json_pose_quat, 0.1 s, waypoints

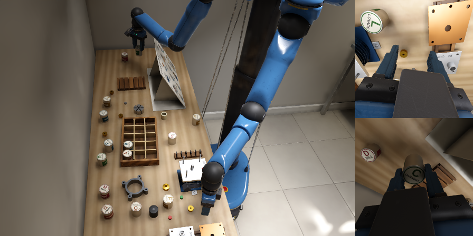R 94 -684 1004, 0 -1 -100, -25 97 -1, 42. L 603 307 947, 0 0 -100, 82 57 0, 59. Base. Camera 1138 588 2017, -53 -46 -71, -69 72 5
{"right": {"position": [0.094, -0.684, 1.004], "rotation": [0.001, 0.124, -0.992, 0.007], "gripper": 0.042}, "left": {"position": [0.603, 0.307, 0.947], "rotation": [0.000, -0.461, -0.887, -0.003], "gripper": 0.059}, "base": [0.000, 0.000, 0.000]}

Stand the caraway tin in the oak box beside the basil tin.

{"right": {"position": [0.150, -0.630, 1.003], "rotation": [-0.001, 0.296, -0.955, 0.002], "gripper": 0.033}, "left": {"position": [0.603, 0.306, 0.947], "rotation": [-0.001, -0.461, -0.887, 0.000]}, "base": [0.000, 0.000, 0.001]}
